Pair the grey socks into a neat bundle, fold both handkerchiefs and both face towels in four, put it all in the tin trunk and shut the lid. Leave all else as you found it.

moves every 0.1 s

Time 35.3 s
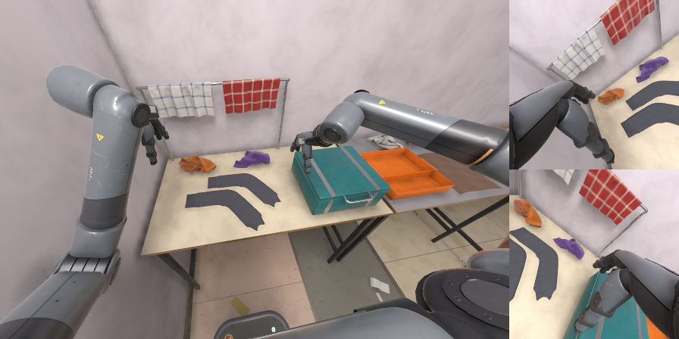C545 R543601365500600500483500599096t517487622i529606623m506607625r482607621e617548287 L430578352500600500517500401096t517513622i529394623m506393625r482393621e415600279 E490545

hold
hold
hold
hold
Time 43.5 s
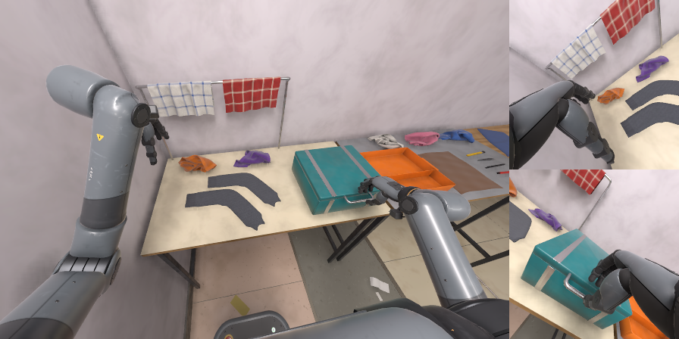C545 R605630345496597526484474595026t517525624i525567625m506567624r486568621e597611226 L431578351500600499517500401096t517513622i529394623m506393625r482393621e415600277 E490545

Rt500502500i500499500m500499500
Rt500503499i500499500
R500501500t500506499i500497500m500498500
R500505501t499500500i500501500m500501500
R500508501m500501500
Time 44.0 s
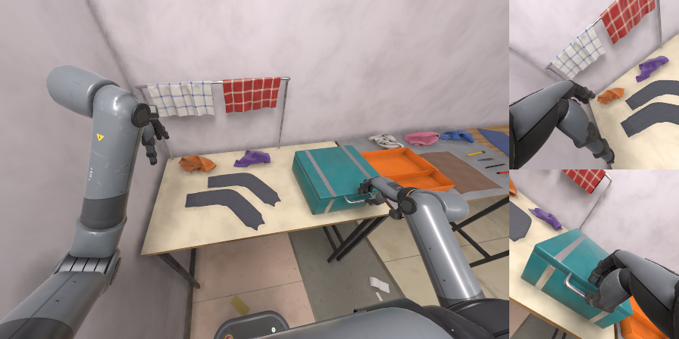C545 R605631346496597526484474595019t517530623i525565624m506566624r486567621e597611226 L431578351500600499517500401096t517513622i529394623m506393625r482393621e415600277 E490545

R500510502
R499510502
R499510502
R500510502t500499500
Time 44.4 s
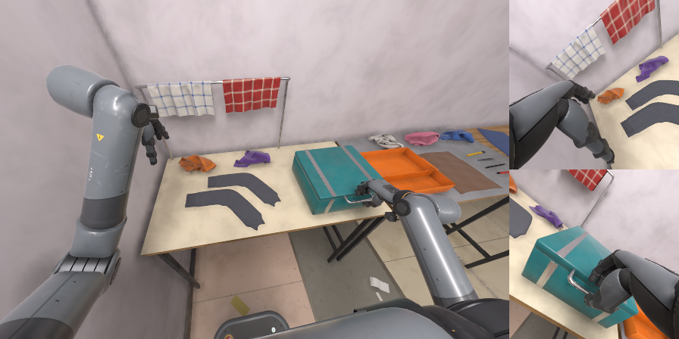C545 R605636346496597526484474595024t516527623i525567624m506567624r486567621e596612226 L431578351500600499517500401096t517513622i529394623m506393625r482393621e415600277 E490545

R500509501
R500507501
R500507500
R500507500
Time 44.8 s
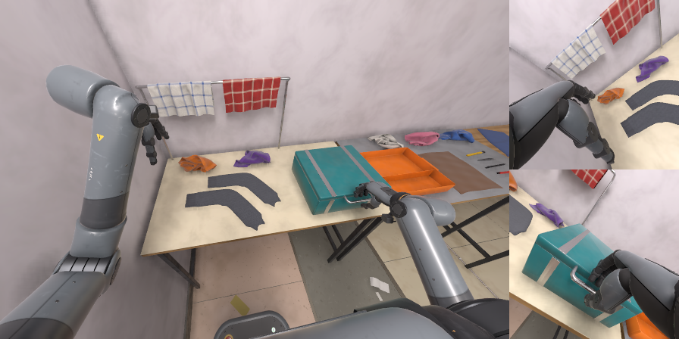C545 R605639347496597526484474595024t516526623i525567624m506566624r486567621e595612226 L431578351500600499517500401096t517513622i529394623m506393625r482393621e415600277 E490545

R500507500
R499509501
R500510501m500502501
R499512502t500502500i500498500m500500501r500498500 L500501502
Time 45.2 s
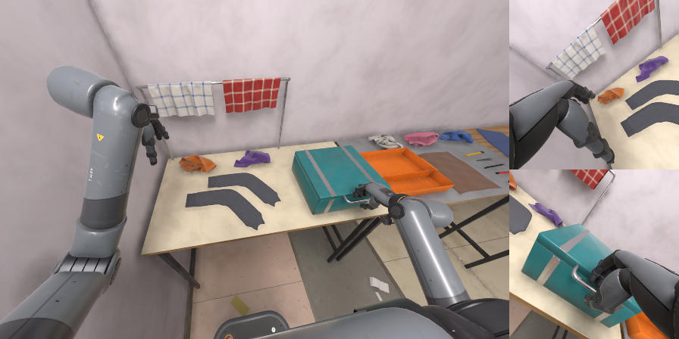C545 R606640348496596528484472595024t516526623i525567624m506566623r486567621e595613227 L431578352500600500517500401096t517513622i529394623m506393625r482393621e416601277 E490545

R499513502t501503500i500499500m500501501
Rt501509498i500496499m500499500
Rt502515496i499492498m500497500
R499512502t501514496i499492498m500497500 L501501503
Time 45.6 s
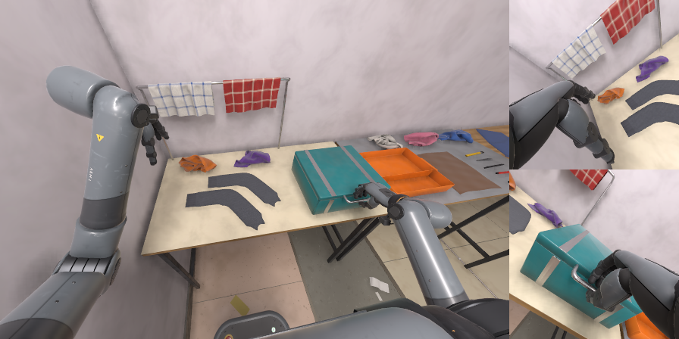C545 R606640348497596529484471594011t517535622i525561623m506565623r486565621e594613227 L430578352500600500517500401096t517513622i529394623m506393625r482393621e416601277 E490545

Rt501507498i500496499r500496500
Rt501508498i500498500m500497500r500495500
Rt501512496i500496499m500495500
Rt501513496
Rt501514495i500495498m500494499r500498500
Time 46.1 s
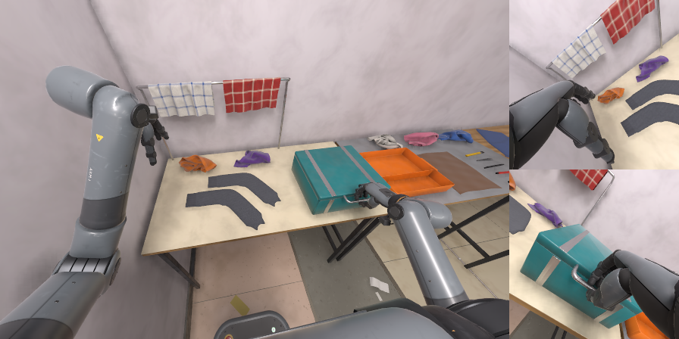C545 R606640348497596529484471594009t517536622i525558623m506565623r486560621e594613227 L430578352500600500517500401096t517513622i529394623m506393625r482393621e416601278 E490545

R499512503
Rt502514495m500493499
hold
Ri499493498m500498501r500496499
